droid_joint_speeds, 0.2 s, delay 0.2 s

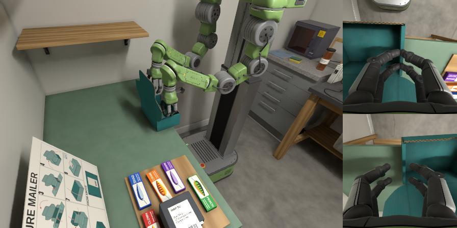R joints -14 -13 49 87 116 150 40, 478 -106 941, 17 0 -99, -2 100 0, 40, tips 18 -28 147, 18 28 147, -18 28 146, -18 -28 146. L joints -11 -12 59 67 64 -153 -12, 480 122 923, 0 0 -100, -6 100 0, 0, tips 19 6 146, 18 -6 146, -18 -6 146, -18 6 146. Torso joints 746. Base. Camera 831 803 1550, -37 -68 -64, -89 44 4

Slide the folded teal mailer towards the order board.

[0.00, 0.03, -0.02, -0.02, 0.01, -0.01, 0.00, 0.68, 0.000, 0.000, 0.000, 0.000, 0.000, 0.000, 0.000, 0.000, 0.000, 0.000, 0.000, 0.000, 0.02, 0.06, -0.20, 0.06, -0.14, 0.17, -0.16, 1.00, 0.000, 0.039, 0.014, 0.000, -0.051, 0.024, 0.000, -0.056, 0.025, 0.000, 0.051, 0.024, -0.001, 0.000, 0.000, 0.00]
